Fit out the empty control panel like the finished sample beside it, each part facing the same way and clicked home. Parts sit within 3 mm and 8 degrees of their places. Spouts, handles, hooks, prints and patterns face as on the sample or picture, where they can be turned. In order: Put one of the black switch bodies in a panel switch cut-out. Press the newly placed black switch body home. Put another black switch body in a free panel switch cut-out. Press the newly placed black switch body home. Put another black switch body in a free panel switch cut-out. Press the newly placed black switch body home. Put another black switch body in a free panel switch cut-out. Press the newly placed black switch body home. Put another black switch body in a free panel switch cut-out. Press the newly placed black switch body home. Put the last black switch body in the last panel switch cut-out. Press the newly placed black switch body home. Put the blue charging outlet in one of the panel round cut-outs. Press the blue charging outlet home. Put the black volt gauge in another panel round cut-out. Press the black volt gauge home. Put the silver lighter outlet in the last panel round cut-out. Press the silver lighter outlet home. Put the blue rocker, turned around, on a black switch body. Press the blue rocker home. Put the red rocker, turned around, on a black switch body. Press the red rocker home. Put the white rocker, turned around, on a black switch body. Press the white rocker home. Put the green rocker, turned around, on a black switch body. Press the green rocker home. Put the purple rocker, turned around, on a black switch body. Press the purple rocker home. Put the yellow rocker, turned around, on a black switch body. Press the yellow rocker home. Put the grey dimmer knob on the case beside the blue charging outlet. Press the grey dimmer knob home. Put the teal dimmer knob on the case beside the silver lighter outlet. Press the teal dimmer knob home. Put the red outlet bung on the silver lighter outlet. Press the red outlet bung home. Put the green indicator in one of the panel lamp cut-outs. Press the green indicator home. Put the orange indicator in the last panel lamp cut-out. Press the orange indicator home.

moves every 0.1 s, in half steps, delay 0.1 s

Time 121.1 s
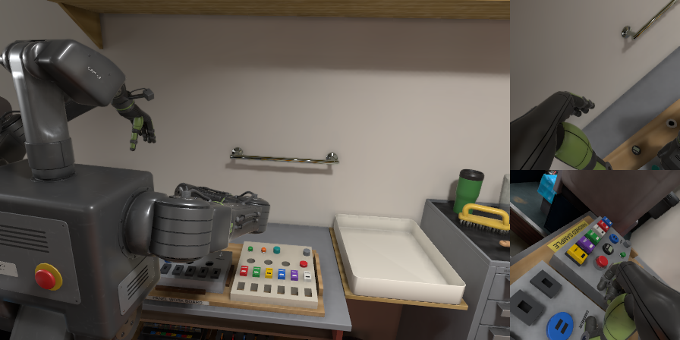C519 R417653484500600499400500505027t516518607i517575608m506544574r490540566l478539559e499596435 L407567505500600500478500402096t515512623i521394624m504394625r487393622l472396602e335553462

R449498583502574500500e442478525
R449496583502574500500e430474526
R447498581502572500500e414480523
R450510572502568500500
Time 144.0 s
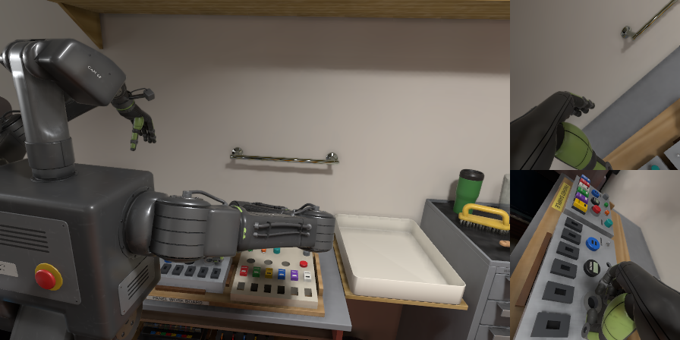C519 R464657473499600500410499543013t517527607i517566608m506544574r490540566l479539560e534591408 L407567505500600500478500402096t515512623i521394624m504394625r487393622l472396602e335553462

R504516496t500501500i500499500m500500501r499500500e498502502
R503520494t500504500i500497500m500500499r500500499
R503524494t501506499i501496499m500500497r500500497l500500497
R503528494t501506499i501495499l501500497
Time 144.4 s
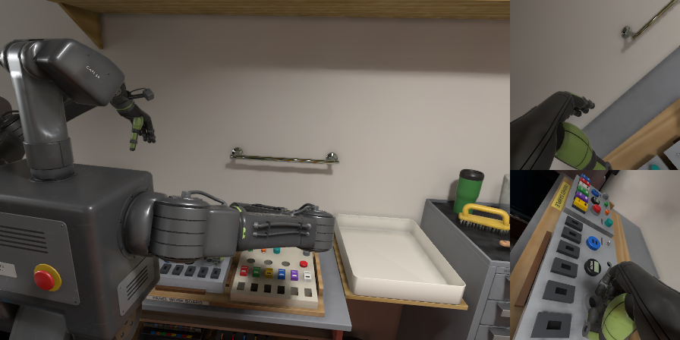C519 R464658473499600501410498544009t517529605i518563605m506544573r490540565l479539559e534591408 L407567504500600500478500402096t515512623i521394624m504394625r487393622l472396602e335553462

Rm500500497r500500497
R505524492i500498501m500500497r500500497l501501498
R505524492t500501502i499500502m500500497l500500498
Rt500499503i499501503m500500497r500500497l500500498
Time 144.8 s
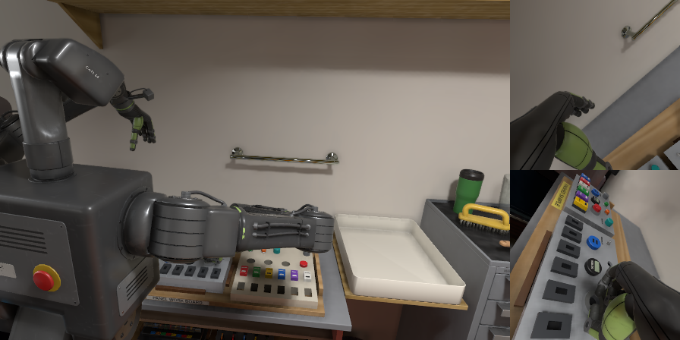C519 R463659473499600501410498544004t517534603i519561604m506544569r490540561l479539555e534592408 L407567505500600500478500402096t515512623i521394624m504394625r487393622l472396602e335553462

Rt500498503i499502503m500500497r500501498l500501498
Rt500497503i499502504m500500499l500501499
R505528492t500496503i499503504m500500501r499501501l500501501
Rm500500503r499500502l500500502
Rm500500504r500500503l500499503
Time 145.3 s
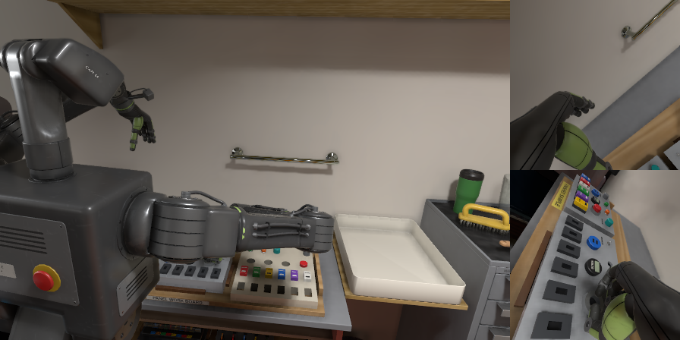C519 R463659473498600501410498544004t517534603i519561604m506544566r490541559l479540554e534592408 L407567505500600500478500402096t515512623i521394624m504394625r487393622l472396602e335553462

Rr500500503
Ri499504504m500500502l501499502
Rm500500502r500500502
R505516492t500496504
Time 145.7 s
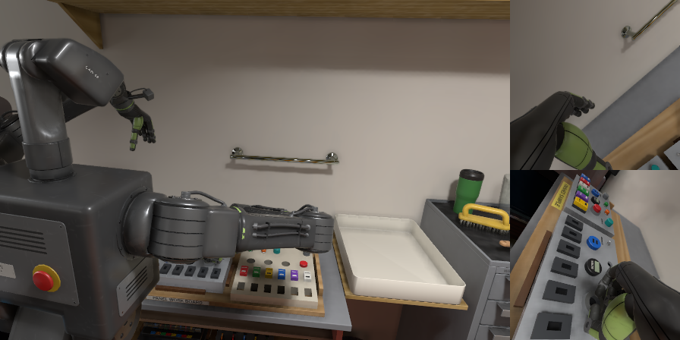C519 R463659473498600501410498544004t517533602i519561603m506543570r490541563l479539557e534592408 L407567505500600500478500402096t515512623i521394624m504394625r487393622l472396602e335553462

R505492492l500500501
R521476490498508498500m500500501
R545472488500526500500
R573478484502544500500m500500502r500500502l500500502
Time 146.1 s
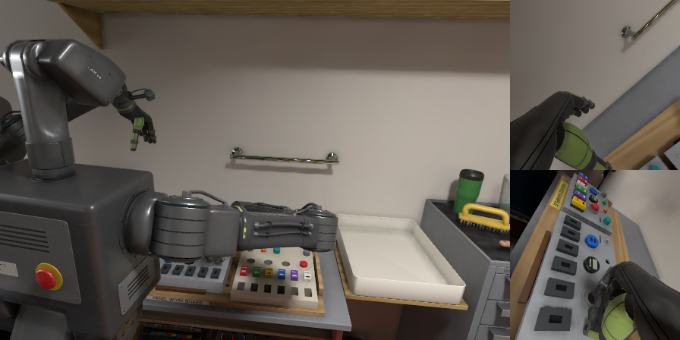C519 R467656472499600500412500548009t517530606i518564607m506543572r490540564l479539558e535590407 L407567505500600500478500402096t515512623i521394624m504394625r487393622l472396602e335553462

R597490480502556500500i500501500
R611496481500564500500
R613498482500568500500e530474425
R613498482500570500500
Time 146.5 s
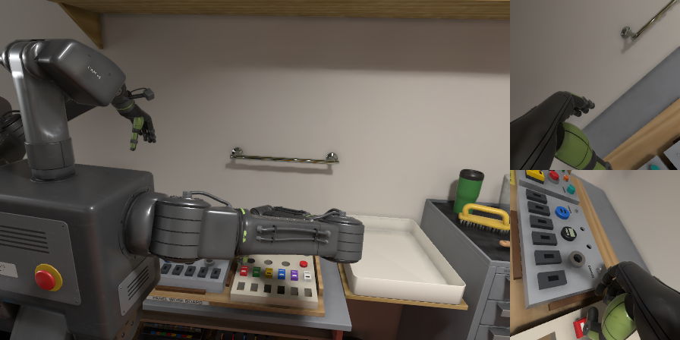C519 R489654469499600500441499581010t517530606i518565607m506543574r490540566l478539560e544586391 L407567504500600500478500402096t515512623i521394624m504394625r487393622l472396602e335553462

R611496481500568500500
R607500481500566500500
R601504481500562500500
R579512485500548500500
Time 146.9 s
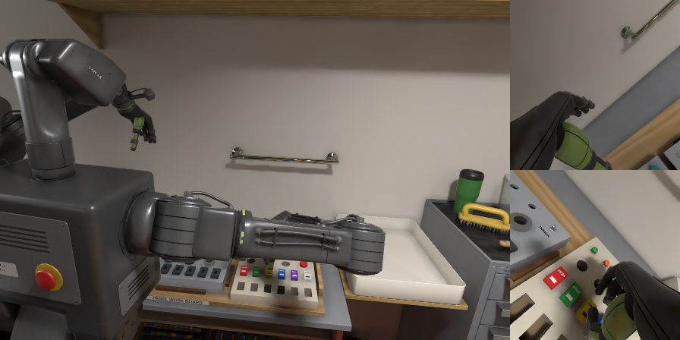C519 R513655465499600500488499599010t517530606i518565607m506543574r490540566l478539560e548582376 L407567505500600500478500402096t515512623i521394624m504394625r487393622l472396602e335553462

R547520492500530500500
R522518496500516500500
R506508498
hold
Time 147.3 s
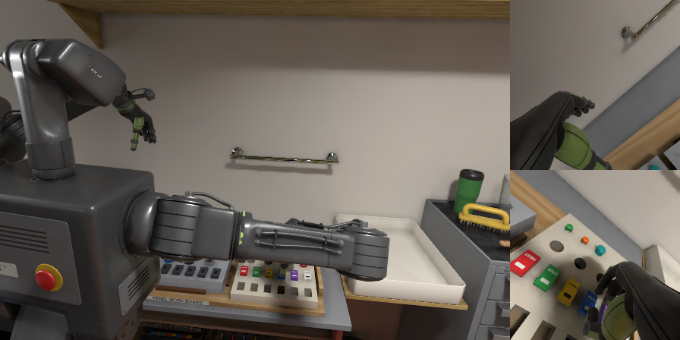C519 R523659464498600501509499600010t517530606i518565607m506543574r490540566l478539560e548582372 L407567505500600500478500402096t515512623i521394624m504394625r487393622l472396602e335553462

hold
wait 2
Rt499489501i498511500
Rt498488501
Rt498490501i499509500
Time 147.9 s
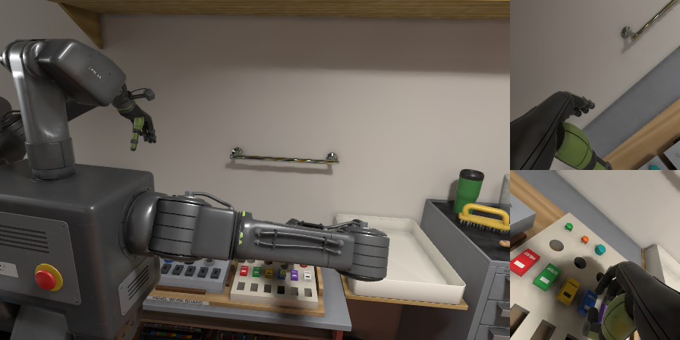C519 R523659464498600501508499600014t517527607i517568608m506543574r490540566l478539560e548582372 L407567505500600500478500402096t515512623i521394624m504394625r487393622l472396602e335553462

Rt500496500
hold
hold
Rt500500499
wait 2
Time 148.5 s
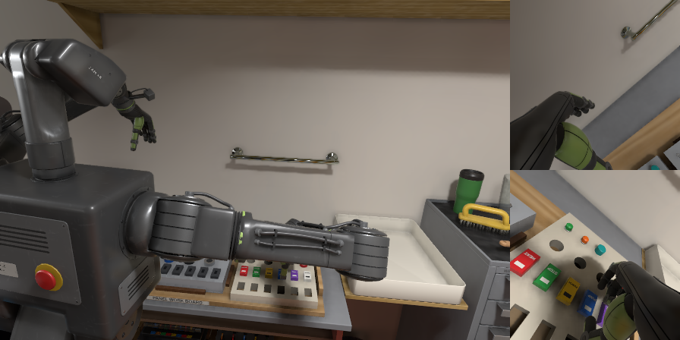C519 R523659464498600501508499600028t516517607i516577608m506543574r490540566l478539560e548582372 L407567505500600500478500402096t515512623i521394624m504394625r487393622l472396602e335553462

R498508500
R498520500
R498522498
R498518498
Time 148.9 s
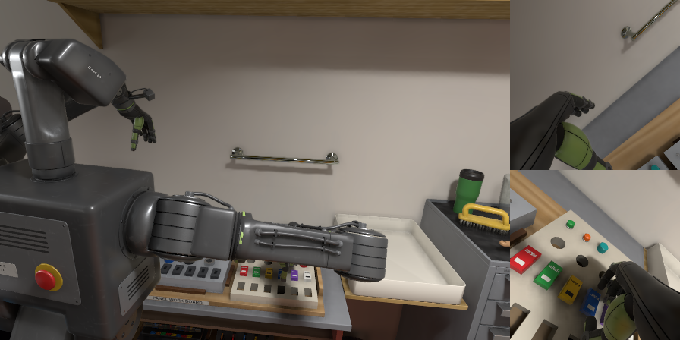C519 R523662464498600501508500600028t516517606i516577608m506543574r490540566l478539560e548583373 L407567505500600500478500402096t515512623i521394624m504394625r487393622l472396602e335553462

R498510498
hold
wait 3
Rt501505500i501495500
hold
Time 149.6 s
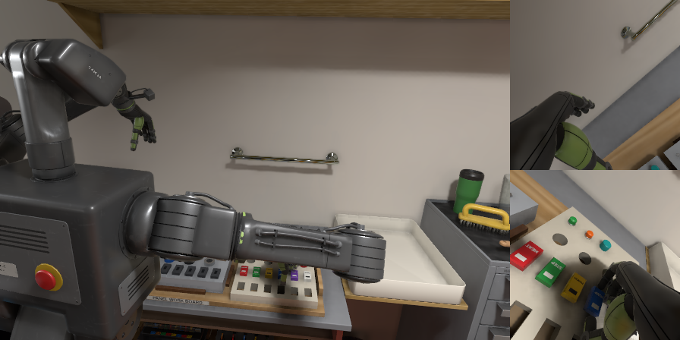C519 R523664464498600501508500600028t516517606i516577608m506543574r490540566l478539560e548584374 L407567505500600500478500402096t515512623i521394624m504394625r487393622l472396602e335553462

Ri500495500
Rt500501500
Rt499500499i500498499l501500499
Rt500503499i501495498m500500497r500500497l501500497
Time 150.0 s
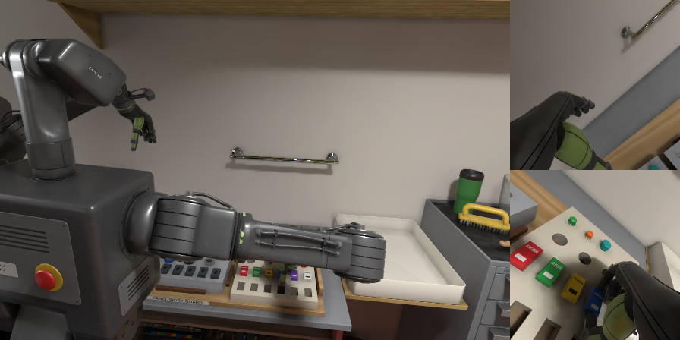C519 R523664464498600501508499600022t517521607i517572608m506543574r490540566l478539560e548584374 L407567505500600500478500402096t515512623i521394624m504394625r487393622l472396602e335553462

Rt500505499i501494498
Rm500500497r500500497l501500497
Rt501507498i501493498m500500497r500500497l501500497
Rm500500497
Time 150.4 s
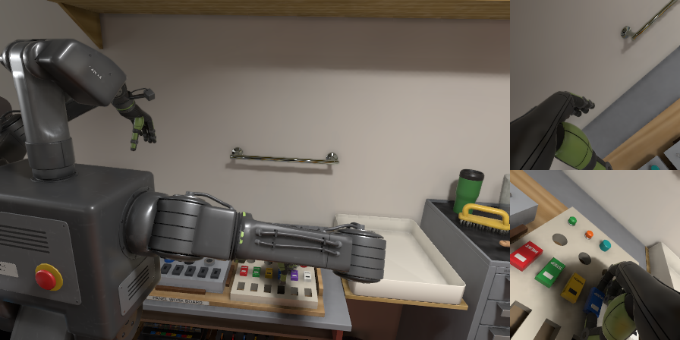C519 R523664464498600501508499600021t516521606i517571607m506543571r490540563l479539557e548584374 L407567505500600500478500402096t515512623i521394624m504394625r487393622l472396602e335553462

Rm500500497r500500497l500500498
Ri501492498m500500497r500500497l500500498
hold
R498496498m500500497r500501498l500501498
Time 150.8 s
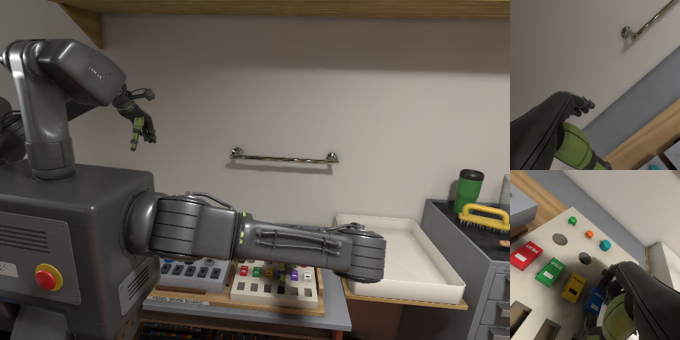C519 R523664464498600501508500600021t517522606i517571607m506543567r490540559l479539554e548584374 L407567505500600500478500402096t515512623i521394624m504394625r487393622l472396602e335553462

R498490498
R498484498
R498478498m500501498r499501499l500501499
R492466499500494498500
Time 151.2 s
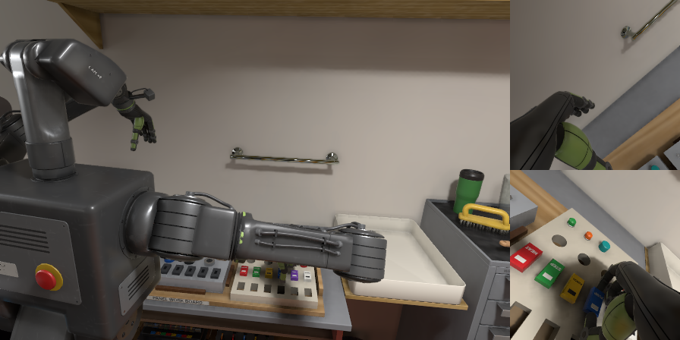C519 R523662464498600501508499600021t517522606i517571608m506543564r491541558l479540552e548584373 L407567505500600500478500402096t515512623i521394624m504394625r487393622l472396602e335553462

R478450500500484500500
R456452500500464500500m500501500r500501499l500501499
R432470500500442500500
R416486499500428500500
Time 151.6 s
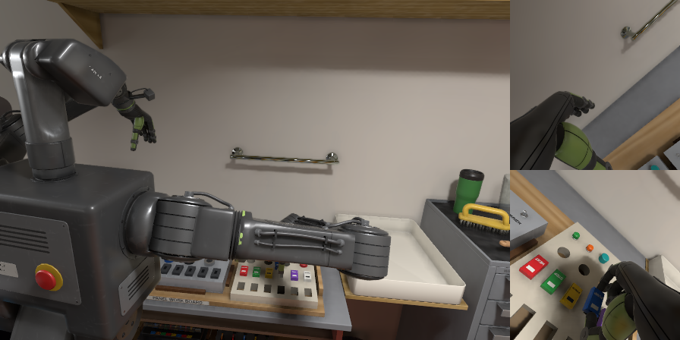C519 R519654464499600501494499600021t517522606i517571608m506545563r490542557l478541551e549581372 L407567505500600500478500402096t515512623i521394624m504394625r487393622l472396602e335553462

R412494499500422500500e495502541
R410498502500420500500e491508555
R408498502500420500500e487514561
R406498500500420500500
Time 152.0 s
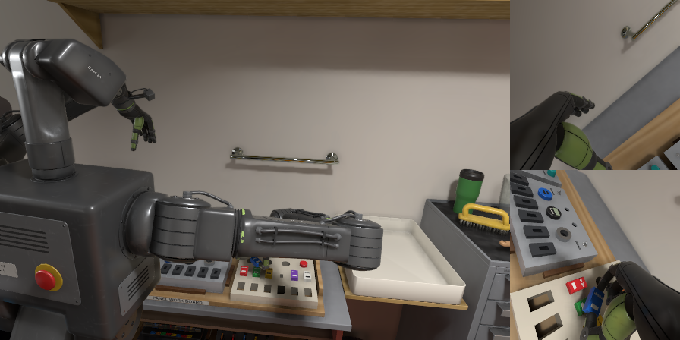C519 R500652464499600500442499581021t517522606i517571608m506545563r490542556l478542550e547581380 L407567505500600500478500402096t515512623i521394624m504394625r487393622l472396602e335553462

R407498498500420500500
R408498500500422500500
R408498500500422500500
R408498500500422500500
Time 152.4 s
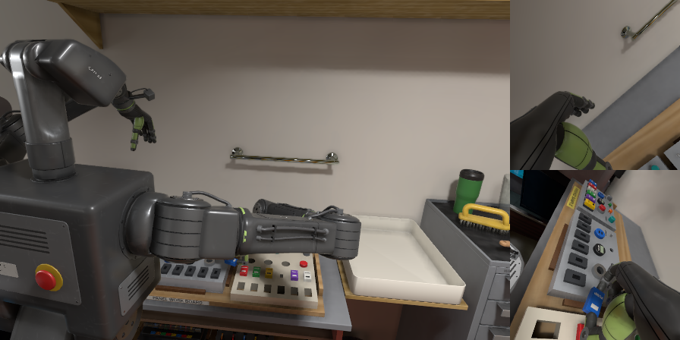C519 R480652464499600500406500534021t517522606i517571608m506545563r490542556l478542550e542586396 L407567505500600500478500402096t515512623i521394624m504394625r487393622l472396602e335553462

R409498498500420500500e440514593
R409498498500422500500
R410498500500422500500
R407498498500422500500
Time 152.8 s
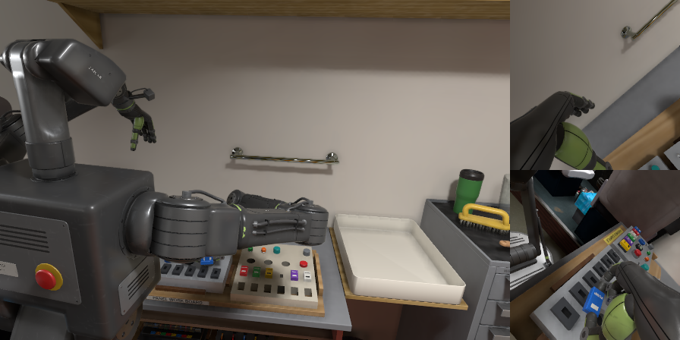C519 R460652464500600500403500475021t517522606i517571608m506545563r490542556l478542550e529590415 L407567505500600500478500402096t515512623i521394624m504394625r487393622l472396602e335553462

R409498498500422498500
R409498498500422498500t499507498r500501500e384496578
R409498498500422500500e377492567
R413498495500424500500e374496553
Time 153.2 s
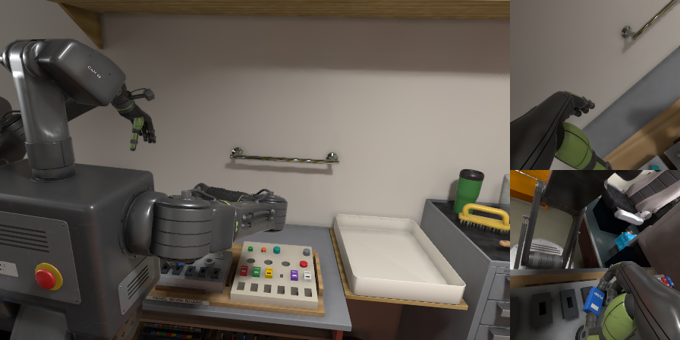C519 R440653463501600500435500424021t517522606i517571608m506545563r490543556l478542550e506592433 L407567505500600500478500402096t515512623i521394624m504394625r487393622l472396602e335553462

R417500495502428500500e373496541
R431500496502440500500e390494525
R453502496500458500500
R476504498500476500500
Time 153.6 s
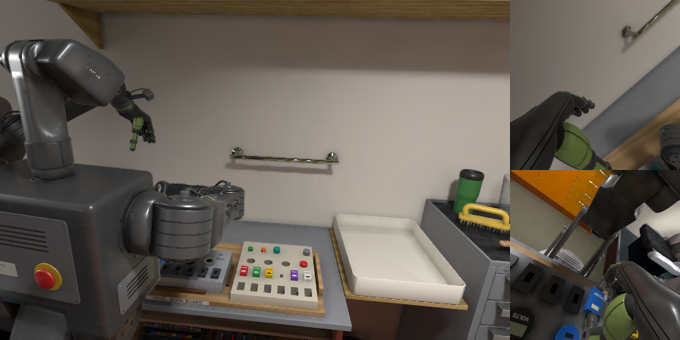C519 R422653463501600500482500402021t516522606i517571608m506545563r490543556l478542550e480591442 L407567505500600500478500402096t515512623i521394624m504394625r487393622l472396602e335553462

hold
hold
R502498496
hold
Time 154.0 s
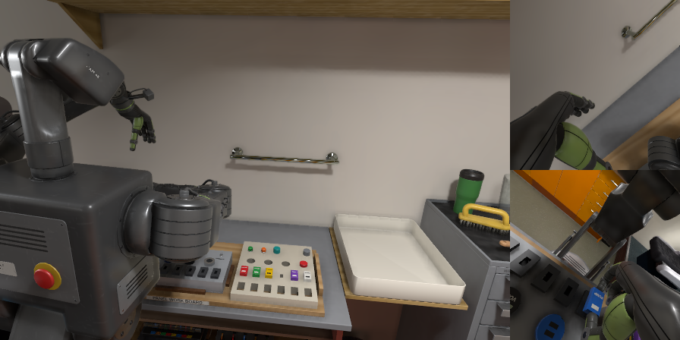C519 R419654463501600500493500400021t516522606i517571608m506545563r490543556l478542550e474591443 L407567505500600500478500402096t515512623i521394624m504394625r487393622l472396602e335553462

R500500496500502498500
R502506498500504496500
R502512498500504496500
R502512498
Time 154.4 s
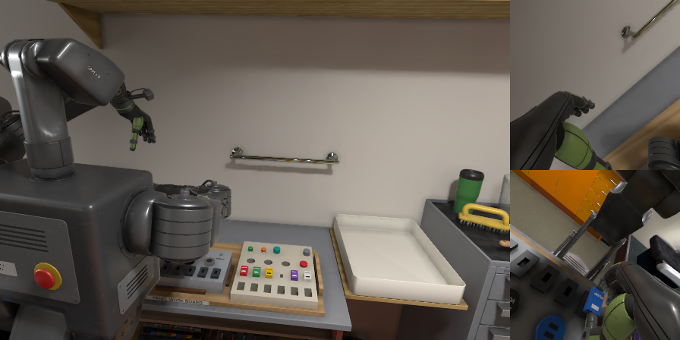C519 R419654462502600500492500400021t516522606i517571608m506545563r490543556l478542550e473591442 L407567505500600500478500402096t515512623i521394624m504394625r487393622l472396602e335553462

R502508498500502498500
R502506498
R502506496
hold
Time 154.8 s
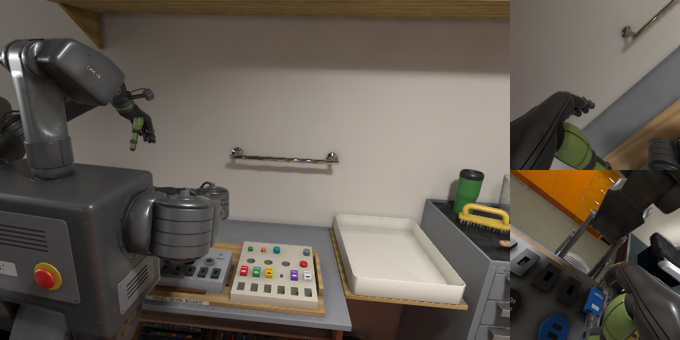C519 R419657462504600500490500401021t516522606i517571608m506545563r490543556l478542550e472592442 L407567505500600500478500402096t515512623i521394624m504394625r487393622l472396602e335553462

hold
Rt500505499i501494498
Rt500502500i500498500
Rt500499500i500501500
Rt500497500i500503500
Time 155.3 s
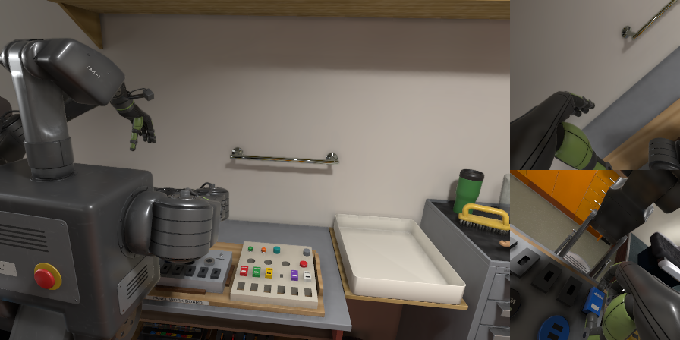C519 R419657462504600500490500401022t516522607i517571608m506545563r490543556l478542550e472593442 L407567505500600500478500402096t515512623i521394624m504394625r487393622l472396602e335553462

Rt499497500i500503500
hold
R502498498t500499500m500499503r500499502l500499501
Rm500499506r500500504l501498505
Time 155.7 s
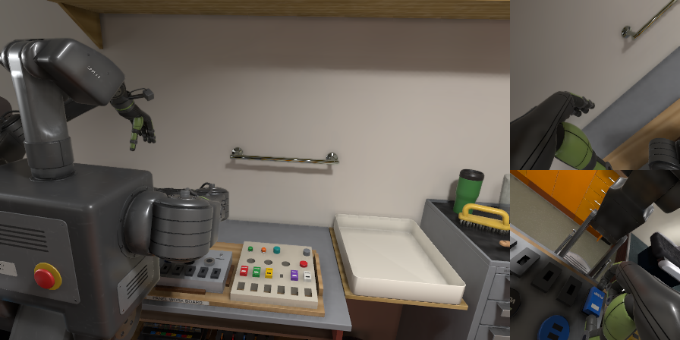C519 R419658462504600500490500401026t515519607i517575608m506545563r490543556l478542550e472593442 L407567505500600500478500402096t515512623i521394624m504394625r487393622l472396602e335553462

R502494498m500500506r500499504l500499504
R502484498m500500506l501498504
R501474494m500499505r500497504l500499504
R500478480500500504500m500499504r500498505l501499504
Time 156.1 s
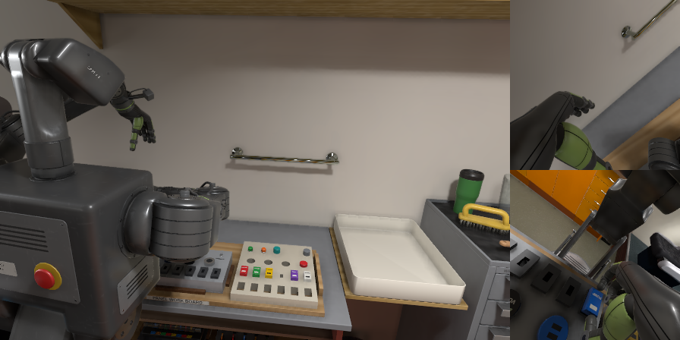C519 R419656462504600500490500401026t516518607i517575608m506544571r490542561l479539555e472592442 L407567505500600500478500402096t515512623i521394624m504394625r487393622l472396602e335553462

R499488466501500506500
R501500468
R502508480500500502500m500500501r500500501l500500501
R501514490500500502500e502502500
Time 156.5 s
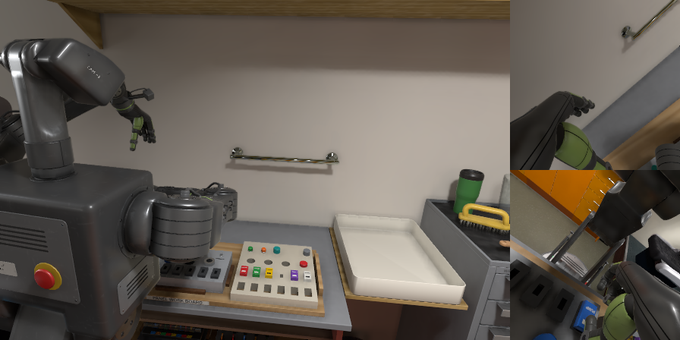C519 R419654457501600500490500400026t516518607i517575608m506543574r490540565l479539559e478592442 L407567505500600500478500402096t515512623i521394624m504394625r487393622l472396602e335553462

R500518496
R502522496
R504528496
R504530496t500498501
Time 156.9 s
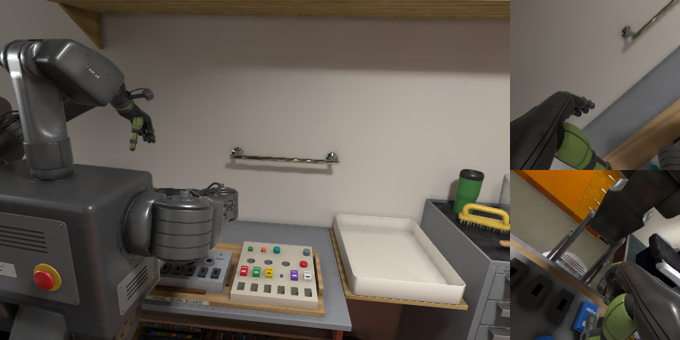C519 R419655457500600502490502401024t516520606i517575608m506543574r490540566l479539560e478592442 L407567505500600500478500402096t515512623i521394624m504394625r487393622l472396602e335553462

R503532494
hold
R501532494t501496502
hold
Rt500495503
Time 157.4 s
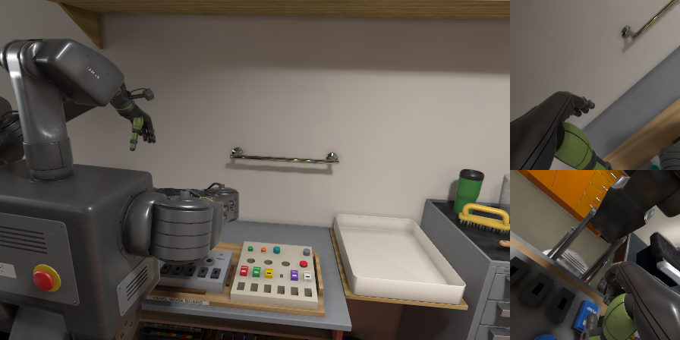C519 R419656457500600503490503401024t516521605i517575608m506543574r490540566l479539560e479592442 L407567505500600500478500402096t515512623i521394624m504394625r487393622l472396602e335553462

R503528494
R503508494
R505488494494502499500t500494503
R518480498494520501500
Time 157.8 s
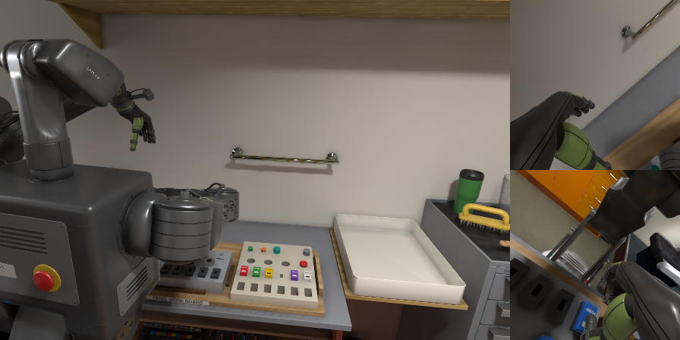C519 R419655456500600502490502401026t516519607i517575608m506543574r490540566l479539560e479592442 L407567505500600500478500402096t515512623i521394624m504394625r487393622l472396602e335553462

R534478503496542500500t500499501
R552486504498560500500t500502499e587498479
R562492503500572502500t500503498e604498467
R567496506500576502500
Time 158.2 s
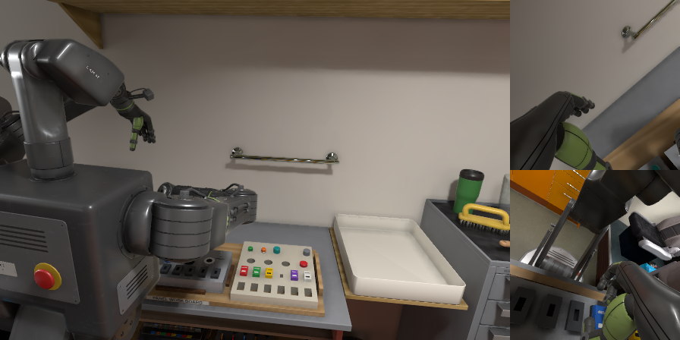C519 R427652458501600500456500410028t516517608i517575608m506543574r490540566l479539560e491592439 L407567505500600500478500402096t515512623i521394624m504394625r487393622l472396602e335553462

R565498507500578500500
R563498507500576500500
R563498507500576500500e589494438
R565498507500578500500e583488435
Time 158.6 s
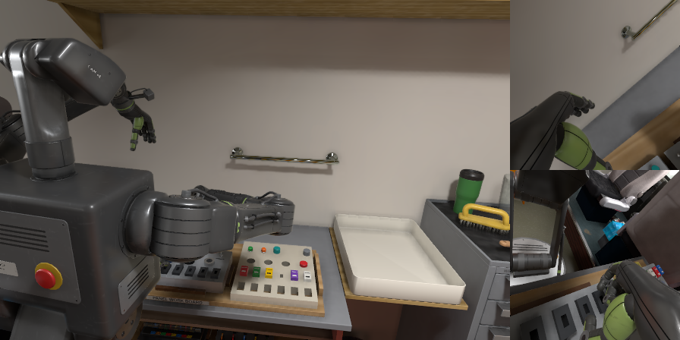C519 R441652460500600500414500450026t517518606i517575608m506543574r490540566l479539560e514593428 L407567505500600500478500402096t515512623i521394624m504394625r487393622l472396602e335553462

R565498505502578500500
R565496505502576500500
R563498505500576502500
R563498505500576502500
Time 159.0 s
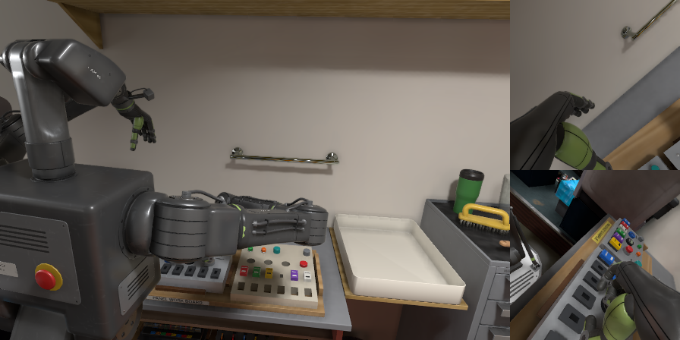C519 R456651462500600500400500507026t517518606i517575608m506543574r490540566l479539560e531590413 L407567505500600500478500402096t515512623i521394624m504394625r487393622l472396602e335553462

R563500505500578500500e541478438
R561498507500578500500
R561496507500578500500
R560498503500576500500
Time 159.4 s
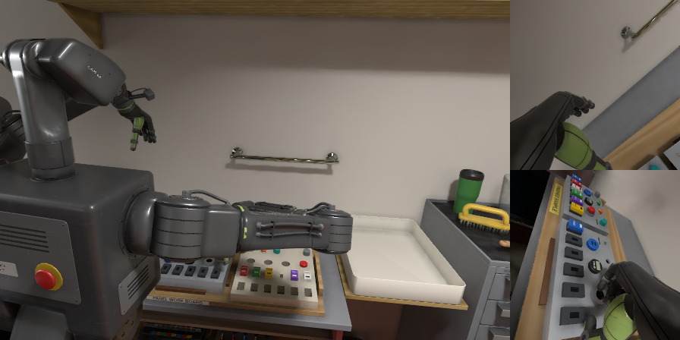C519 R469651464499600500421499561026t517518606i517575608m506543574r490540566l479539560e541586399 L407567505500600500478500402096t515512623i521394624m504394625r487393622l472396602e335553462

R561498505500578500500
R563500505500578500500
R561500507502578500500
R557508507502574498500
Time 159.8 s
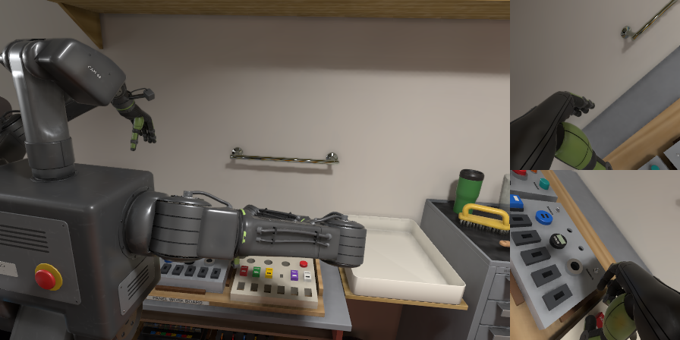C519 R483652465498600500467499594026t517518606i517575608m506543574r490540566l479539560e544587389 L407567505500600500478500402096t515512623i521394624m504394625r487393622l472396602e335553462

R551518506500566498500
R532528503500544500500
R516532501500522500500
R504522500
